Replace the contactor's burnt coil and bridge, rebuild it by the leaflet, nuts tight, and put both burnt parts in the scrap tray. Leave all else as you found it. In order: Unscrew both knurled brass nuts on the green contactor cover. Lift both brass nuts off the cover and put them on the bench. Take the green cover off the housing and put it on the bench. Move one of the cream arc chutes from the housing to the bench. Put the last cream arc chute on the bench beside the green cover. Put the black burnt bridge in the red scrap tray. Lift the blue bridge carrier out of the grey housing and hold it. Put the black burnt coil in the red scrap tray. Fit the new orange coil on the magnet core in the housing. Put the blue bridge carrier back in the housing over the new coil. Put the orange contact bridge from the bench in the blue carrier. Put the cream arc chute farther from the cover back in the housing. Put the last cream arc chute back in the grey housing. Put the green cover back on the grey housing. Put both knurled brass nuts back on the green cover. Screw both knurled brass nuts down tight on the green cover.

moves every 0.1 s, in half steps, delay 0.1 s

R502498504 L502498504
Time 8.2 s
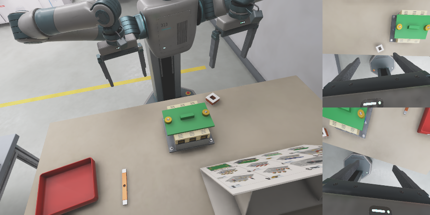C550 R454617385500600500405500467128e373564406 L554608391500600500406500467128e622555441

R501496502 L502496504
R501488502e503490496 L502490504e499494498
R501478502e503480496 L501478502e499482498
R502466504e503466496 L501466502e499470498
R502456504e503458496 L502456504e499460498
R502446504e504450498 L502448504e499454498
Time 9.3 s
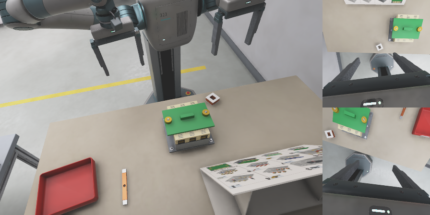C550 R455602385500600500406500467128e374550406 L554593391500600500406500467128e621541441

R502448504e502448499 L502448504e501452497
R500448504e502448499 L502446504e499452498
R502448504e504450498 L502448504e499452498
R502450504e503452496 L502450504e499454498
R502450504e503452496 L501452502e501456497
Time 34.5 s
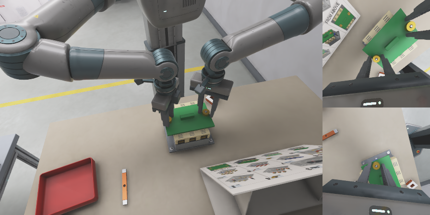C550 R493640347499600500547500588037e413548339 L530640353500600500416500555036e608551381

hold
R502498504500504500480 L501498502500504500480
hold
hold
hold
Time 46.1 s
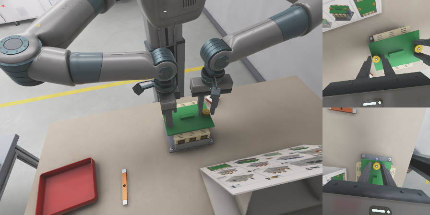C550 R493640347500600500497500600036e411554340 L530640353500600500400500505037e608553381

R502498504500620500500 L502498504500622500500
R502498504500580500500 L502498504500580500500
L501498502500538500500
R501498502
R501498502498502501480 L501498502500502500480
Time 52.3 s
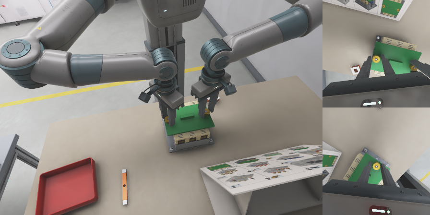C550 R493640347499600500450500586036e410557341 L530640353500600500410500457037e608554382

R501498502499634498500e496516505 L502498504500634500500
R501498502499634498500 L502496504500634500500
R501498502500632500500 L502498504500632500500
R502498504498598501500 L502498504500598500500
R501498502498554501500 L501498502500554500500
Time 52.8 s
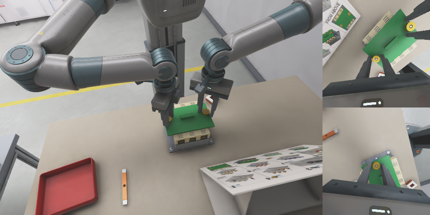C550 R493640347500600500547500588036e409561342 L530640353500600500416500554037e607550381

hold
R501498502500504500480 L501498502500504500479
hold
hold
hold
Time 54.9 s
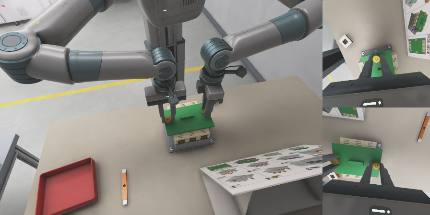C550 R493640347500600500403500476027e411552340 L530640353500600500516500401027e609559383

R504498498498364501500 L501498502500366500500
R504498500500364500500 L500498500500366500500
R504498500500368500500e511478494 L500498500500368500500
R503494501500402500500 L501494502500402500500
R503490501497446499500 L501490502498446501500
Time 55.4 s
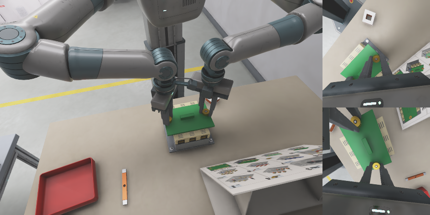C550 R492640347499600501471500404027e412548339 L530640353500600501593500463027e609563383

R504488503 L501490502
L501492502
R504494503500498500500
hold
hold
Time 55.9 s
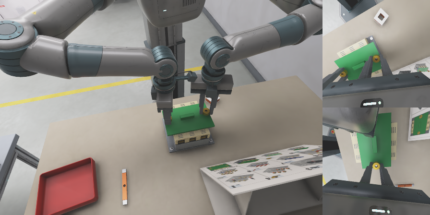C550 R492639347499600500494500400027e413545339 L530639353500600500599500486027e609564384

R503492501 L501492502
R503488501 L501488502
R503486501 L501486502
R504484503 L501486502
R504480503 L501482502
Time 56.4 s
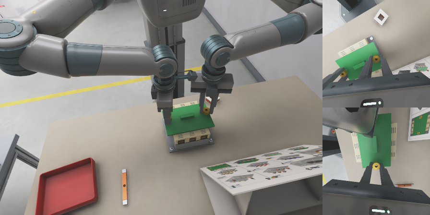C550 R492637347499600500494500400027e413545339 L530637353500600500599500486027e609563383

R501472502499502498500 L504474503
R487464500500514500500 L517464507500496500500
R468458499500530500500 L535458511500492500500
R433462493500550500500 L569462515500488500500
R403474488500564500500 L601476519500484500500
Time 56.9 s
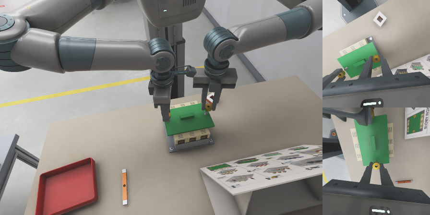C550 R490632346500600500486500401027e409542340 L532632354500600500599500488027e612559384

R391498486500570500500 L611498521500482500500
R400522487500568500500 L601522519502484499500e578506554
R430548492501562502500e444522534 L571548514502484499500
R457572496499560503500 L543570509502486499500
R480596497499564503500 L520596503500484500500
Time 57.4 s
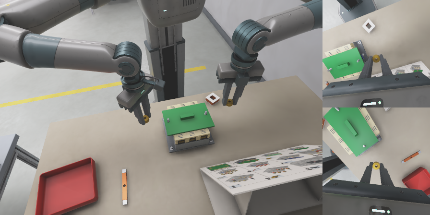C550 R470633343500600500441500420027e388544352 L553633357500600500600500500027e629559395

R491616500498572501500 L510616502500482500500
R498622501499576498500 L504626503498482501500
R499616503499572498500 L502620504497482499500
R499588503497548499500 L503590505497488499500
R500556504497524499500e513528495 L500556504e489530506
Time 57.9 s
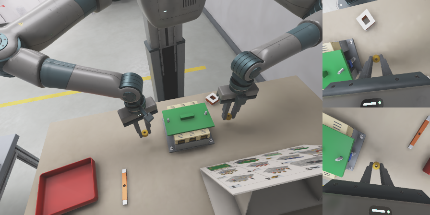C550 R467657342500600501408500461027e390557352 L556657357500600501599500513027e628575398

R502528504 L502530504
R501516502 L501516502
hold
L501502502
hold
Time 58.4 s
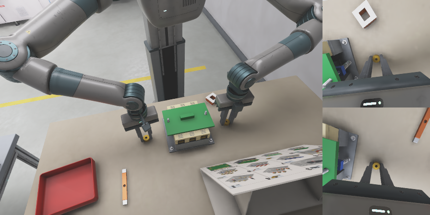C550 R467666343500600500404500471027e391561352 L556666357500600500599500516027e627579399

hold
hold
hold
L500500504
hold
hold
R502498504500500500517 L502500504500500500517
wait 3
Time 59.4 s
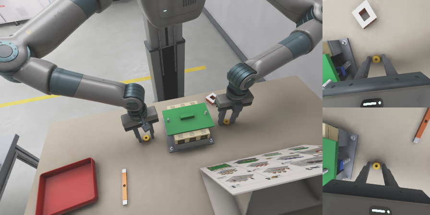C550 R467666343500600500404500471044e391561352 L556666357500600500599500516044e627579399

R501486502 L501486502
R501466502 L501466502
R498456501 L501438502500512500496
R495464503 L499410503500538500500
R482470500 L499390503500560500500
R462470497 L499380503500574500500
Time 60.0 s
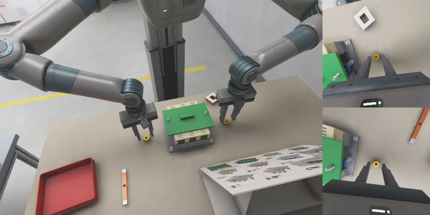C550 R467660343500600500404500471044e389558352 L555657357500600500600500507040e628574398

R452468494 L496390502501570502500
R454470495 L492412502503558501500e501434486
R469480496 L475436500502548499500
L452454494500550500500
R496494500 L424470488500558500500
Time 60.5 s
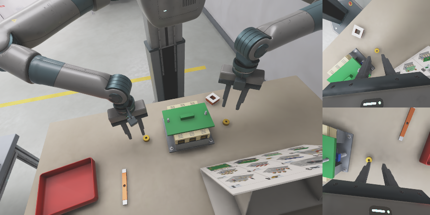C550 R458655341500600500404500471044e381554358 L554636357500600500592500460040e629558395

L401482484500568500500
L386492486500574500500
L379496485500578500500
L381500484500576500500
L388504485498572501500
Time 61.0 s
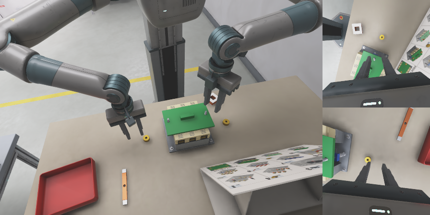C550 R457654341500600500404500471044e381554359 L532632354500600500560500420040e611555383

L405508487499562503500
L426510492499550503500
L452506496498534501500
L477502499
hold
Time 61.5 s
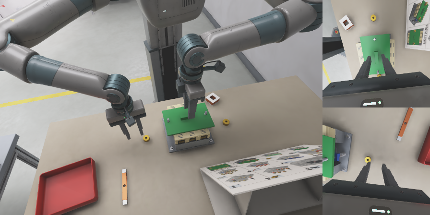C550 R457654341500600500404500471044e381554358 L512634350500600501519501402040e593556376

hold
hold
L501518502
L501536502
L501542502
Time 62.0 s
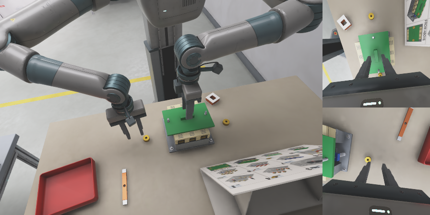C550 R457654341500600500404500471044e381554358 L511634350500600500516500401040e592557376

L501534502
hold
L502506504
hold
L502500504500500500467
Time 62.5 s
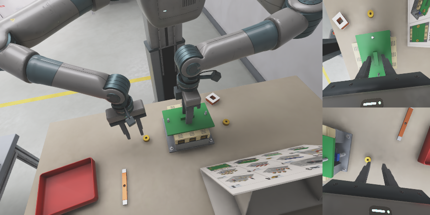C550 R457654341500600500404500471044e381554358 L511641350500600500516500401040e591561376

hold
hold
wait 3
L501494502
L501488502
L501478502
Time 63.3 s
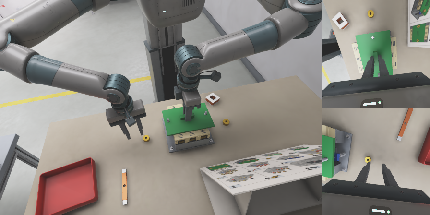C550 R457654341500600500404500471044e381554358 L511641350500600500516500401016e591561376

L501470502
L502466504
L502466504
L502464504
L504464503
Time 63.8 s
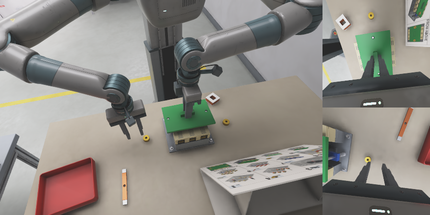C550 R457654341500600500404500471044e381554358 L511635350500600500516500401016e592558376

L521460505
L544456511
L581462516
L609476522
L626492524
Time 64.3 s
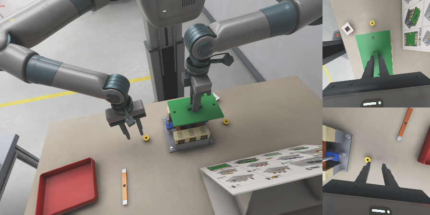C550 R457654341500600500404500471044e381554358 L520628351500600500516500401016e599552378

L631500526e609492553
L631506526e609494560
L630506524e608496567
L631508526e605500574
L630512524e597500576
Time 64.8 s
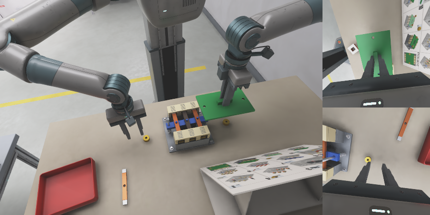C550 R457654341500600500404500471044e381554359 L549628356500600500516500401016e624551390

L623526523
L616542522
L604564522
L596580519
L591592518
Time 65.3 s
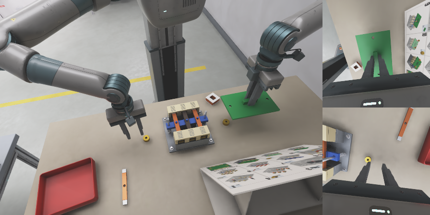C550 R457654341500600500404500471044e380554359 L575638361500600500516500401016e643554407

L588594517
L584594517
L577588518e523534544
L552570513
L526546507
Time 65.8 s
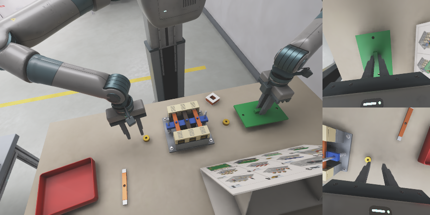C550 R457654341500600500404500471044e380554359 L593659364500600500516500401016e651564419

L506526503
L498514501500500500500
hold
hold
hold
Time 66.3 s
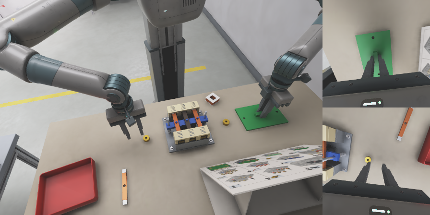C550 R457654341500600500404500471044e381554359 L595664364500600500516500401016e651567421

L501498502
hold
hold
hold
L499498503500500500524
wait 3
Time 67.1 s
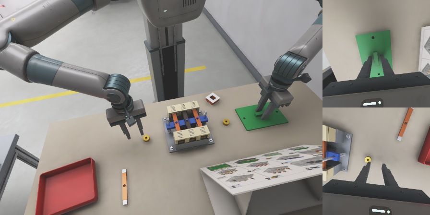C550 R457654341500600500404500471044e381554359 L595664364500600500516500401040e651567421

R501498502500502500512
R507480501500514500500 L501478502
R516456501500530500500 L502454504
R527426499500548500500 L499450503
R534406500500564500500 L495462503
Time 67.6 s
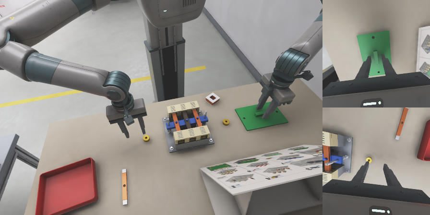C550 R459650341500600500402500482056e381553358 L595660364500600500516500401040e652565421

R541406496501566502500 L477472499
R547422495501562502500 L456470494
R569446493500564500500e562480454 L449470493
R590464491500570500500e585488442 L455472492
R610476489500576500500e605494433 L471482497
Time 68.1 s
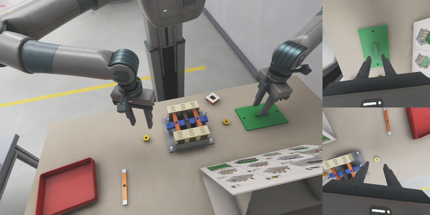C550 R470633339500600500405500532056e386548353 L588653363500600500516500401040e650562417

R619482489500580500500e613502436
R622484487500580500500e616502441
R622484487499580498500 L501496502
R619492489499580498500
R616502488497580499500
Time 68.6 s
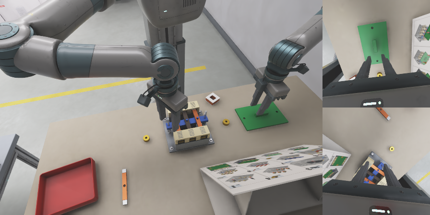C550 R496630336499600501440499580056e410547340 L585652362500600500516500401040e648562415

R599518491497572499500
R576534494499560498500
R544542497499540498500
R520544499
R503536501
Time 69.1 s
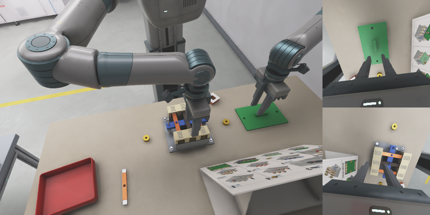C550 R514635334499600501482499598056e430552334 L586652362500600500516500401040e648562415

R499526503
R499516503
hold
hold
hold
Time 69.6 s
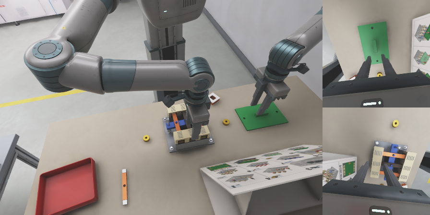C550 R514640334500600500483500599056e431556334 L586652362500600500516500401040e648562415

hold
hold
hold
R496498502 L496498502
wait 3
R499512503
R499526503
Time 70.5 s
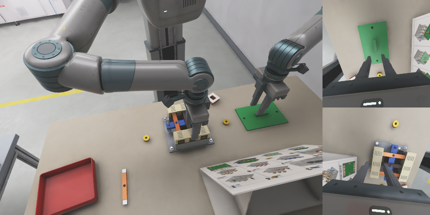C550 R514640334500600500483500599056e431556334 L585651362500600500516500401040e648562415

R497532504
R497526504e507510501
R499516503
hold
hold
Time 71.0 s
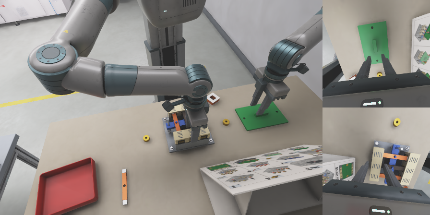C550 R514646334500600500483500599056e431558335 L585651362500600500516500401040e648562415

R498498501500502500470
hold
hold
hold
hold
hold
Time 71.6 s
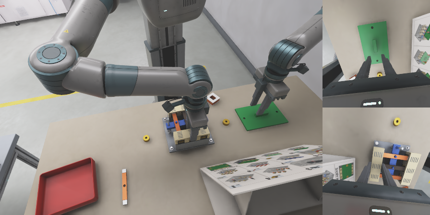C550 R514646334500600500484500599037e431558335 L585652362500600500516500401040e648562415

R499492503
R499488503
R499480503
R499478503
R499476503
R499472503
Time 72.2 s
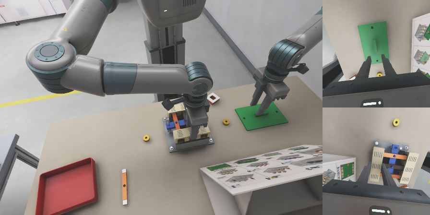C550 R514643334500600500484500599037e431557335 L585651362500600500516500401040e648562415

R499462503
R500450500
R501434502
R498424501
R491428491
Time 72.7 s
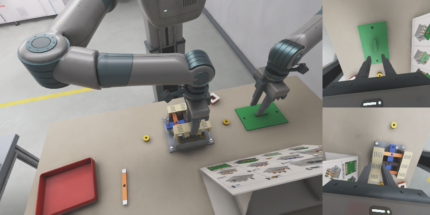C550 R514634334500600500484500599037e430552334 L585652362500600500516500401040e648562415

R481442476
R461460453
R444474428 L498498501
R432494414
R427512410e455500513
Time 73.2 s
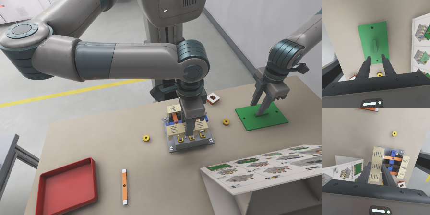C550 R507624325500600501484499599037e424546335 L585652362500600500516500401040e648562415

R433526416
R443534426
R459548449
R475564470
R486586487
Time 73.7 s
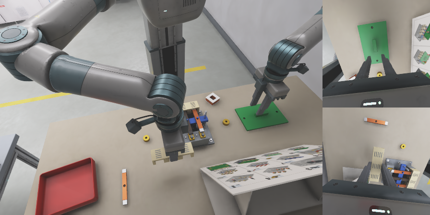C550 R494631308500600501484499599037e416548338 L585651362500600500516500401040e648562415

R494602497
R497612499
R498608501
R499582503
R499552503
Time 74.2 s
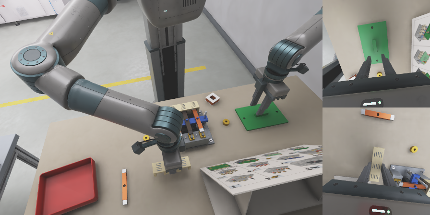C550 R493655307499600501484499599037e418560338 L585651362500600500516500401040e648562415

R501528502
R501514502
R501506502
R499500503
R499498503
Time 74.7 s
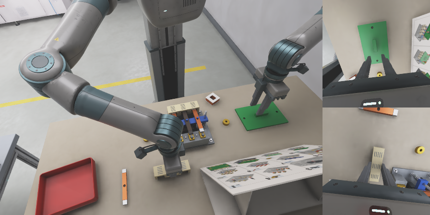C550 R493661306500600500484500599037e419565339 L585651362500600500516500401040e648562415

hold
hold
R499498503500500500519
hold
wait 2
R501488502 L488492502500500500517
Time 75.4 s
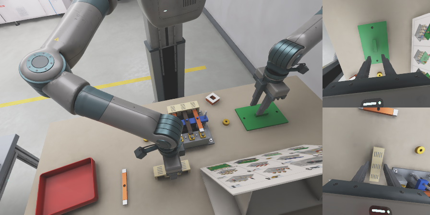C550 R493661307500600500484500599056e419565339 L585651362500600500516500401040e648562415

R501468502 L466482504
R501452502e498474496 L437468504
R499448503e494466497 L411454507
R497454504e500476496 L393446507
R499462503e501484497 L384442507
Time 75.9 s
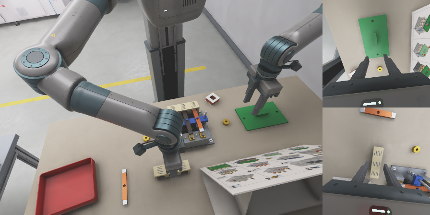C550 R493654307500600500484500599056e418561338 L576647363500600500516500401057e644560410

R501474502e499488498 L382440508
L382442508e423474428
L380448509
L376456509
R499498503 L374468510
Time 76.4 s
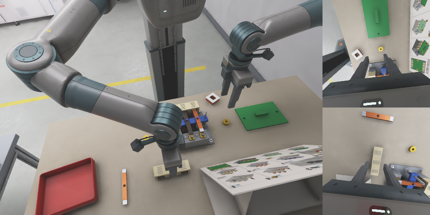C550 R493649307500600500484500599056e418558338 L550635364500600500516500401057e628555394

L372474511
L371482509
L371492509
L385510509
L410528509
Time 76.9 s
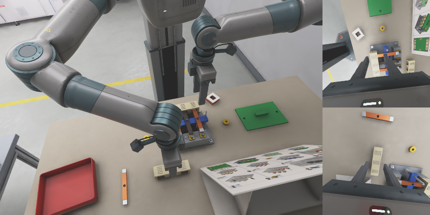C550 R493649306500600500484500599056e418558338 L521630365500600500516500401057e604555380

L442540506
L473544505
L493538504
L501530502
L499518503
